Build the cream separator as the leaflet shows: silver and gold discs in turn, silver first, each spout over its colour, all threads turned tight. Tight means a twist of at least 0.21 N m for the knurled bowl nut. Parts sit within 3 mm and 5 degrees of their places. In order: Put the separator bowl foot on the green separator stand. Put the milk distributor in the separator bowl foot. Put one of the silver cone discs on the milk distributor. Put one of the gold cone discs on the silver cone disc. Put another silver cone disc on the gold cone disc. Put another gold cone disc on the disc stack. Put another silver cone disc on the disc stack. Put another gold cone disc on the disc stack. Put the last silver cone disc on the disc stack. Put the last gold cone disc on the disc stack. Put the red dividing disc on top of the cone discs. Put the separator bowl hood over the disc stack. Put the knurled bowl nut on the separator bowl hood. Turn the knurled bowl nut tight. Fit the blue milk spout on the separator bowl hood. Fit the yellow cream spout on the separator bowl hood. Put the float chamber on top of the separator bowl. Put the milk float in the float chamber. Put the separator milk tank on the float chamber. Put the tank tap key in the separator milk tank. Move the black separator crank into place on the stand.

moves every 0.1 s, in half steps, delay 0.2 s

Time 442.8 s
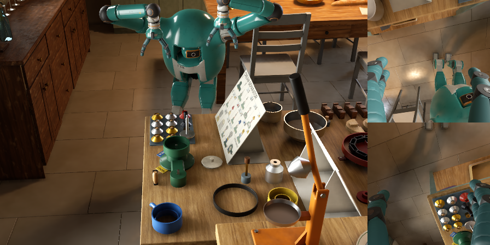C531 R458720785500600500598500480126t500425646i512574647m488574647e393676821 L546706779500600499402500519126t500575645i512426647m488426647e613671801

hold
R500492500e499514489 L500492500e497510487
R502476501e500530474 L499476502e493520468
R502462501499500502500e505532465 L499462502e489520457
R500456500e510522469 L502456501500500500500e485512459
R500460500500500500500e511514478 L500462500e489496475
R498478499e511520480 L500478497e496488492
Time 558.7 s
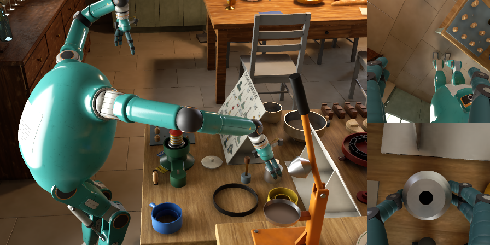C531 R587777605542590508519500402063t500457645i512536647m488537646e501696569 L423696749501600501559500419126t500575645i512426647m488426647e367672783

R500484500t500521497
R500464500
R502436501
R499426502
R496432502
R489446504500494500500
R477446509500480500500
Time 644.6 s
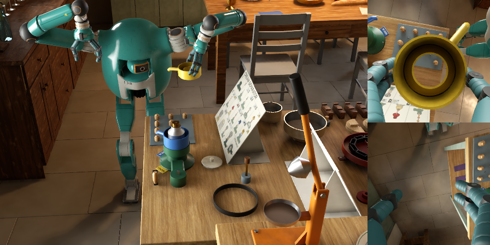C531 R384696715501600499600499490086t500447645i512551647m488551647e317669731 L504714723460591491481501598103t500563645i512443647m488442647e565675790

L492502465500494500500
L489504441500484500500
L485506420500474500500
L481508401500460500500
L478512388500448500500
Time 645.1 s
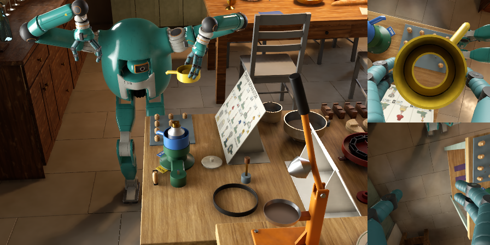C531 R384696715501600499600499490086t500447645i512551647m488551647e317669731 L502714713461591488473501596103t500563645i512443647m488442647e565677782

L475512383499440502500
L473512382499436502500e467516405
L475512383498434499500
L475512383498434499500
L475516383498436499500
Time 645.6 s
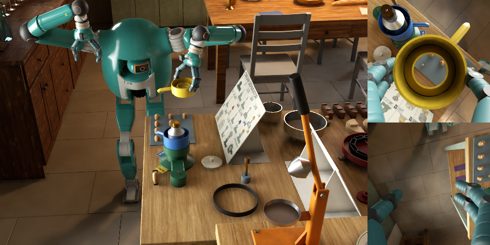C531 R384696715501600499600499490086t500447645i512551647m488551647e317669731 L496718683471591471429500571103t500563645i512443647m488442647e560685757

L476514382498440499500
L475514383497448497500
L477514390496456499500
L481514409497472500500
L488512430497486500500
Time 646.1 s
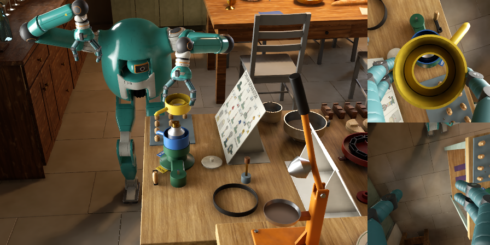C531 R384696715501600499600499490086t500447645i512551647m488551647e317669731 L490722651491591460403501525103t500563645i512443647m488443647e543688732

L495510459
L497510482
L499506494
hold
hold
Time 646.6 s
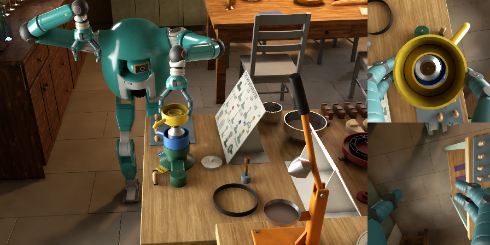C531 R384696715501600499600499490086t500447645i512551647m488551647e317669731 L488725638495591458401501516103t500563645i512443647m488443647e532690722

hold
L502510501
L502522501
L502534501501500498500
L503540500
L500544500
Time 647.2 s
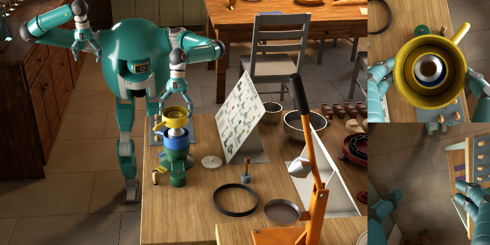C531 R384696715501600499600499490086t500447645i512551647m488551647e317669731 L488729638495591458401502516103t500563645i512443647m488443647e532691722

L500542500
L500534500
L500522500
L500510500
hold
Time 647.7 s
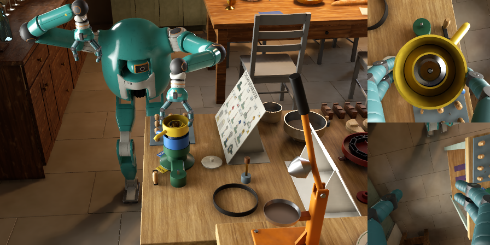C531 R384696715501600499600499490086t500447645i512551647m488551647e317669731 L488738638495591458401502516103t500563645i512443647m488443647e533696723

L502500501
hold
hold
L500502500
L500506500
L500508500
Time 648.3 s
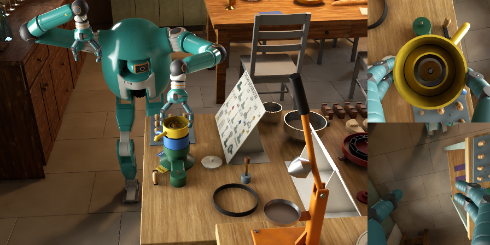C531 R384696715501600499600499490086t500447645i512551647m488551647e317669731 L488740638495591458401502516103t500563645i512443647m488443647e533697723

L499508502
L499508502
L500508500
L500508500
L500506500
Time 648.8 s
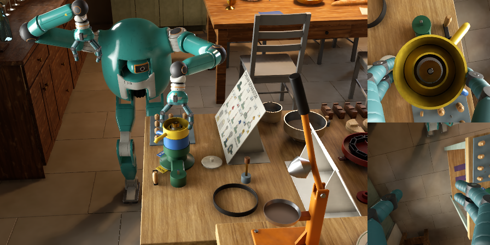C531 R384696715501600499600499490086t500447645i512551647m488551647e317669731 L488742638495591458401502516103t500563645i512443647m488443647e534698723

L500504500
hold
L500500500
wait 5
Lt500484501i500515501m500513501
L501498498t500495501i500505501m500504501
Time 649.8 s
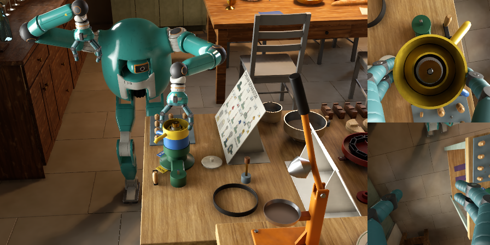C531 R384696715501600499600499490086t500447645i512551647m488551647e317669731 L488743638495591458401502516103t500563645i512443647m488443647e534698723

Lt500501500i500499500m500499500
L498494499t500502500i500498500m500498500
L498482499t500503500i500497500m500497500
L500468500t500503500i500496500m500496500
L506464502t500506501i500488500m500488500
L516468506500498500500t500506501
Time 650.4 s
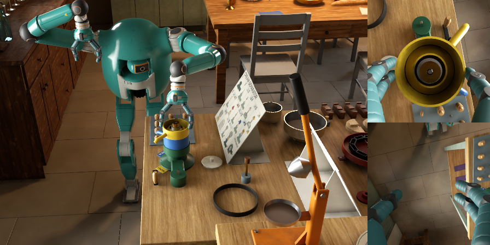C531 R384696715501600499600499490086t500447645i512551647m488551647e317669731 L488740638495591458401502516109t500567645i512440647m488440647e533697723

L538464513501492498500
L559458523503484500500
L583452532504472501500
L599450540506462499500
L605450545508454499500
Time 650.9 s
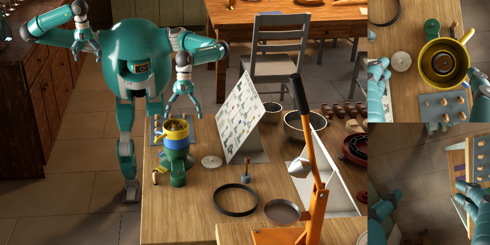C531 R384696715501600499600499490086t500447645i512551647m488551647e317669731 L498730642499591459400502507126t500573646i512429647m488428647e537693726

L605452548510450500500
L609456551509444502500
L607460552509440502500
L608466555509436505500
L607470559511434506500
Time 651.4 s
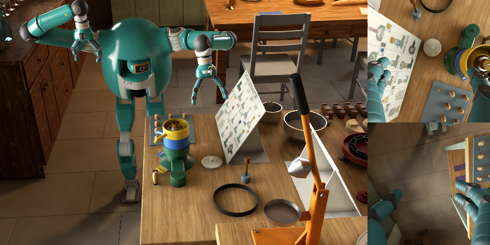C531 R384696715501600499600499490086t500447645i512551647m488551647e317669731 L527717655515594469407502462126t500573646i512429647m488428647e547686737

L604476562509434508500
L601482566508432506500
L600490570506430508500
L598496573505430509500
L595502576505432509500
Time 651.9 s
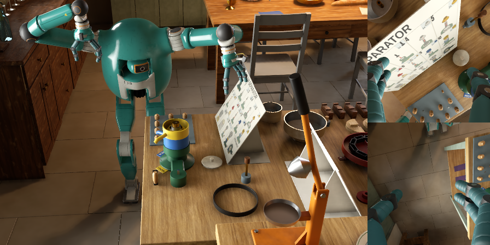C531 R384696715501600499600499490086t500447645i512551647m488551647e317669731 L555711672522597488447501415126t500573646i512429647m488428647e554682747

L590512579504432511500
L589520584501432511500
L588530585500432510500
L582540586500434510500
L578550588498436509500
